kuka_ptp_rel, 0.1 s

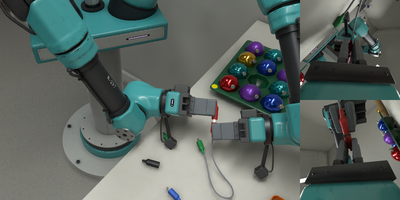R joints -13 66 101 133 73 -53, 614 171 94, 53 83 16, -45 43 -78, 13. L joints 8 64 62 43 96 -3, 664 168 64, -41 -88 -25, 45 -43 78, 12. Camera 1019 -126 656, -63 22 -75, 31 95 1

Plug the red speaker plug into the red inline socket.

R: GRIP(6.3)
L: PTP_REL {A1 0.07, A2 -0.33, A3 0.61, A4 -0.06, A5 -0.16, A6 -0.22}
L: GRIP(5.6)
